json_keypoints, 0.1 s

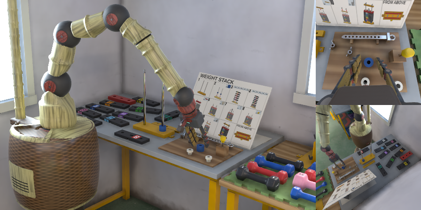R 395 -515 771, 50 0 -87, 1 -100 1, 50. Base. Camera -1257 -1561 1562, 75 58 -30, 62 -79 1
{"arm": {"points": [335.6, -514.8, 875.3, 395.2, -479.8, 771.1, 395.7, -550.0, 771.5]}, "base": [0.0, 0.0, 0.000]}

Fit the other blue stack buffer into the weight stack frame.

{"arm": {"points": [335.7, -514.6, 862.3, 395.4, -479.9, 758.1, 395.9, -550.1, 758.7]}}
